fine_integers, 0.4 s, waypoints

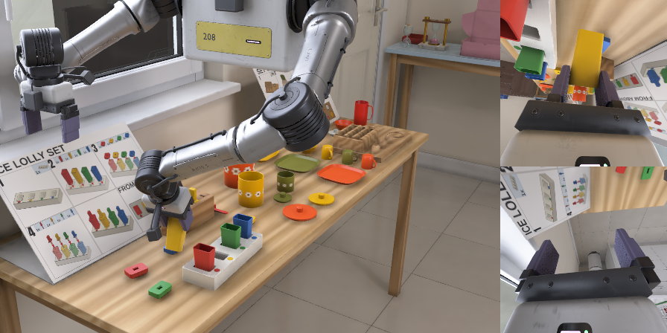R 512 -188 336, 0 0 -100, 0 100 0, 94. L 353 7 108, -50 -6 -87, 11 -99 0, 43. Base. Camera 1361 731 747, -82 -44 -38, -48 88 1
51184,-18772,33563,-2,31408,-4,9400,35343,662,10826,30011,1729,-8052,4312,0,0,0

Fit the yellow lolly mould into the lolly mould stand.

51177,-18788,33563,-2,31411,-10,9400,34799,5423,12368,28350,-186,-13606,3121,-6,-2,0
